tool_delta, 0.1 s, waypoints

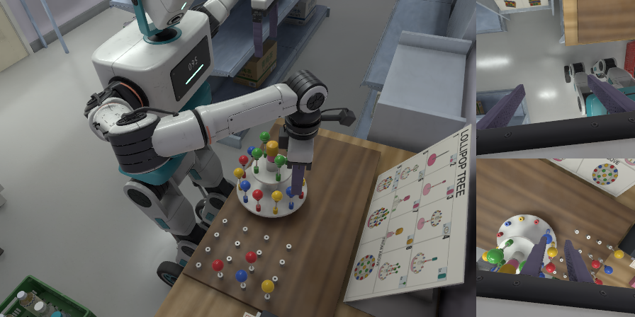R 101 626 504, 1 100 0, -17 0 -99, 36. L 60 565 1053, 0 100 0, -40 0 -92, 128. Base. Camera 823, -4 73 68, 100 6 0

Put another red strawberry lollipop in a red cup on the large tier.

R489558506500500482503 L501501500 B500500500
